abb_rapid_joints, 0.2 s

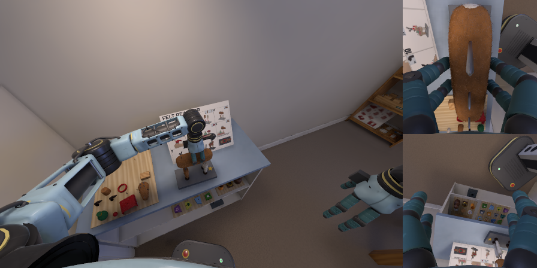R joints 123 108 -117 136 -93 100 75, 303 -381 305, 0 1 -100, -71 71 1, 112, tips 19 -66 131, 19 66 131, -19 66 131, -19 -66 131. L joints 59 27 -69 92 63 -96 85, 477 87 190, 0 0 -100, -89 -45 0, 45, tips 19 31 131, 19 -31 131, -19 -31 131, -19 31 131. Torso joints 787. Base. Camera 132 10 727, 67 10 -73, 14 -99 0
T_ROB_R: MoveAbsJ [123.1,108.0,-116.5,135.6,-92.8,100.4,74.7], vmax, fine, tool0;
T_ROB_R: g_MoveTo 111.7;
T_ROB_R: Set_thumb [18.6,-65.9,131.1];
T_ROB_R: Set_index [18.6,65.8,131.2];
T_ROB_R: Set_middle [-18.6,65.8,131.2];
T_ROB_R: Set_ring [-18.6,-65.7,131.2];
T_ROB_L: MoveAbsJ [59.3,26.7,-69.4,92.0,62.9,-95.7,85.5], vmax, fine, tool0;
T_ROB_L: g_MoveTo 44.9;
T_ROB_L: Set_thumb [18.6,30.5,130.6];
T_ROB_L: Set_index [18.6,-30.6,131.0];
T_ROB_L: Set_middle [-18.6,-30.7,130.9];
T_ROB_L: Set_ring [-18.6,30.9,130.6];
Set_torso [787.4];
Set_base [0.0,0.0,0.0];

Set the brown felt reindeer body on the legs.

T_ROB_R: Set_thumb [18.6,-65.8,131.2];
T_ROB_R: Set_index [18.6,65.7,131.2];
T_ROB_R: Set_middle [-18.6,65.7,131.2];
T_ROB_L: MoveAbsJ [58.9,26.8,-69.8,91.9,62.1,-94.9,85.4], vmax, fine, tool0;
T_ROB_L: g_MoveTo 41.9;
T_ROB_L: Set_thumb [18.6,29.7,130.2];
T_ROB_L: Set_index [18.6,-29.0,131.0];
T_ROB_L: Set_middle [-18.6,-28.8,131.0];
T_ROB_L: Set_ring [-18.6,28.8,130.9];
